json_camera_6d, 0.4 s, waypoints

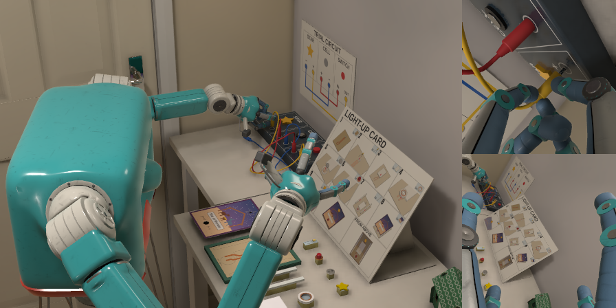R 136 37 1400, 30 -38 88, 94 24 -22, 126, tips 0 -73 123, 72 0 123, 0 72 123, -72 0 123. L 123 -119 2392, 78 21 59, -39 90 20, 0, tips 0 25 123, 10 0 124, 0 17 79, -5 0 123. Base. Camera 1159, -2 -87 -50
{"right": {"position": [0.136, 0.037, 1.400], "rotation": [0.129, -0.894, -0.428, 0.944, 0.243, -0.222], "gripper": 0.126, "thumb": [0.000, -0.073, 0.123], "index": [0.072, 0.000, 0.123], "middle": [0.000, 0.072, 0.123], "ring": [-0.072, 0.000, 0.123]}, "left": {"position": [0.123, -0.119, 2.392], "rotation": [0.484, 0.386, -0.785, -0.388, 0.899, 0.203], "gripper": 0.000, "thumb": [0.000, 0.025, 0.123], "index": [0.010, 0.000, 0.124], "middle": [0.000, 0.017, 0.079], "ring": [-0.005, 0.000, 0.123]}, "base": [0.000, 0.000, 0.000]}

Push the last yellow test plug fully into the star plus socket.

{"right": {"position": [0.136, 0.037, 1.400], "rotation": [0.129, -0.895, -0.428, 0.944, 0.242, -0.222], "gripper": 0.126, "thumb": [0.000, -0.073, 0.123], "index": [0.072, 0.000, 0.123], "middle": [0.000, 0.072, 0.123], "ring": [-0.072, 0.000, 0.123]}, "left": {"position": [0.122, -0.110, 2.397], "rotation": [0.486, 0.389, -0.783, -0.394, 0.897, 0.201], "gripper": 0.000, "thumb": [0.000, 0.025, 0.124], "index": [0.003, 0.000, 0.121], "middle": [0.000, 0.017, 0.080], "ring": [0.002, 0.000, 0.120]}, "base": [-0.001, 0.000, 0.001]}
